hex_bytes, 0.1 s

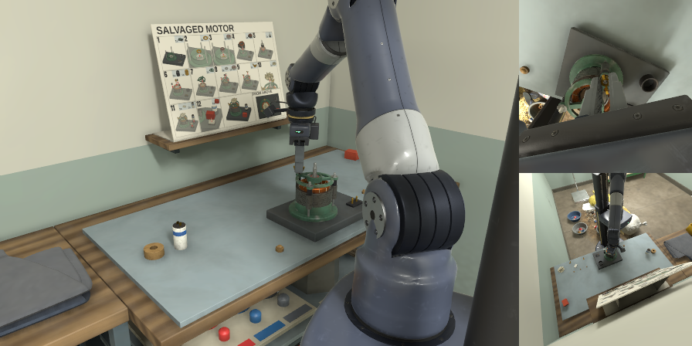R 101 370 1036, -1 100 0, 15 0 99, 13. Base. Camera 514, 0 35 94, 100 0 0

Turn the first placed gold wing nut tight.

7FC8007FF8027F6A68EBE800800800
